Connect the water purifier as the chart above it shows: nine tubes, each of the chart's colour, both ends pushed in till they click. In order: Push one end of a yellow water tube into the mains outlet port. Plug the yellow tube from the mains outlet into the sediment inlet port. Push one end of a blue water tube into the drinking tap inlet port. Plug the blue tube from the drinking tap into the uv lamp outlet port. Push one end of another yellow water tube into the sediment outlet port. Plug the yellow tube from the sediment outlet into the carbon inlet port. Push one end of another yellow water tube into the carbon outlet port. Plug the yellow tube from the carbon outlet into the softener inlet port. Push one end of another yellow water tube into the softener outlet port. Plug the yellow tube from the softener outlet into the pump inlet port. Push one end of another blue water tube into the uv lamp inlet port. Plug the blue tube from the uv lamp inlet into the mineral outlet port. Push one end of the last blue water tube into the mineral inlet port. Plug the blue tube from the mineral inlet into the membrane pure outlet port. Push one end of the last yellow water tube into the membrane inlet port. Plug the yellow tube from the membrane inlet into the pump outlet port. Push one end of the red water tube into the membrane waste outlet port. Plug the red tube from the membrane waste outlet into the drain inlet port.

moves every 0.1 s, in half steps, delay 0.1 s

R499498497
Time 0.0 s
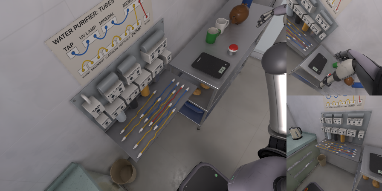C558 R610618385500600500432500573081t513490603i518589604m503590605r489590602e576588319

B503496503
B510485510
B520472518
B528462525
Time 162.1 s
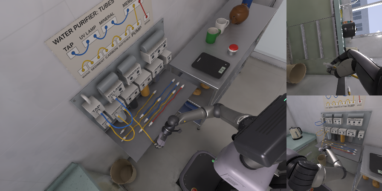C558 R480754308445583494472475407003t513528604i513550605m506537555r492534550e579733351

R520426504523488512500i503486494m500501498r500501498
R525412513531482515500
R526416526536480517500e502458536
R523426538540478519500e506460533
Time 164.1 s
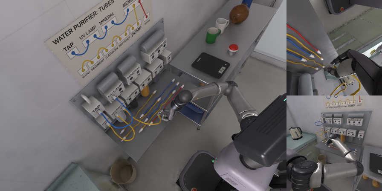C558 R487712342406532515513570430003t513529604i513550605m506538553r492536547e590703371

R461464521541478521500
R461462521542478520500e478496500
R463464521542478520500
R461462521541478521500
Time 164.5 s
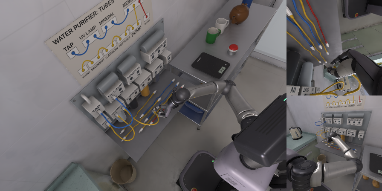C558 R481706346402518508511585449003t513529604i513550605m506538553r492536547e586701371

R458464522541478521500
R450464520541478521500
R437468521542478520500
R422468521542480520500
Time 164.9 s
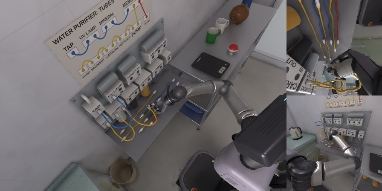C558 R474699349400505498505596471003t513529604i513550605m506538553r492536547e582700370

R415474523536482517500
R419482527527486513500
R438490524516492509500
R463494515
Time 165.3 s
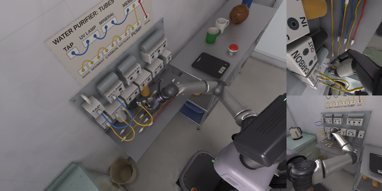C558 R461695353401497488498599490003t513529604i513550605m506538553r492536547e572698368

hold
hold
R501498498
hold
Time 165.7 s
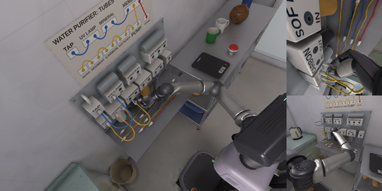C558 R458695354401496487497600492003t513529604i513550605m506538553r492536547e571697368

R498500499
R490500504
R479498509
R476498512
R479496513e480504492
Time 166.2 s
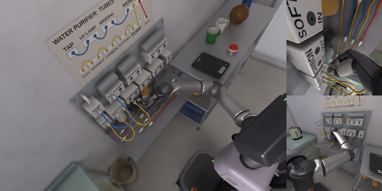C558 R455695356401496488497600492003t513529604i513550605m506538553r492536547e569697367

R485496511e487502495
R492496508501500503500e493504497
R496496505503502503500
R497496503504502506500
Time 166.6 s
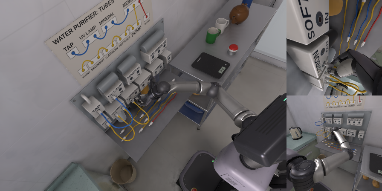C558 R453695358401495487496600492003t512529604i513550605m506538553r492536547e567697367

hold
R497496501
hold
hold
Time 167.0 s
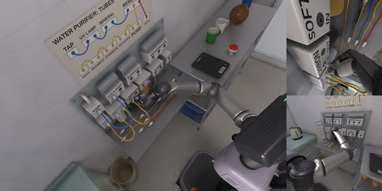C558 R453695358401494488494600493003t512529604i513550606m506538553r492536547e568698367

R497494503t502517494i503481492
R493494506t502518493i503480491
R491492507i503480491
R491492507t503518493
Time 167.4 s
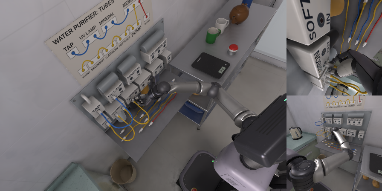C558 R453695358401494488495600493001t511530604i518550606m506538553r492536547e567698366

R493490506
R495494502
hold
hold
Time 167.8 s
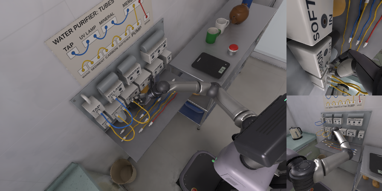C558 R453694359401494488494600493002t510530604i513551605m506538553r492536547e567697366

hold
R498498499t503509497i502489496
R501498498t501500500i500499500
Rt500498500i500501500
Rt500497500i500502500
Rt500496500i500503500
